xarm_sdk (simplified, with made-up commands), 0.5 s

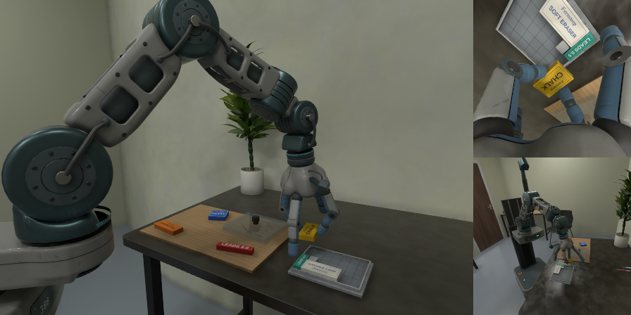R 688 63 78, 18 1 -98, -55 83 -9, 33, tips 0 -25 157, 97 0 156, 0 27 157, -98 0 156. Camera 313 -456 355, 35 92 -17, 93 -36 -2
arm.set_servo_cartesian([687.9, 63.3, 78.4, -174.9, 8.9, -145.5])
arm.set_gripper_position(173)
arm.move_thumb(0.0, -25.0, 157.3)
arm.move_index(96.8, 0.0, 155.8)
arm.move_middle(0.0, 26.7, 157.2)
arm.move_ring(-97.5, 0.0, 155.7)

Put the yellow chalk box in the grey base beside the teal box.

arm.set_servo_cartesian([698.4, 54.4, 48.4, -179.7, 0.7, -145.3])
arm.set_gripper_position(96)
arm.move_thumb(0.0, -19.3, 155.3)
arm.move_index(96.9, 0.0, 155.7)
arm.move_middle(0.0, 17.5, 153.2)
arm.move_ring(-97.4, 0.0, 155.8)
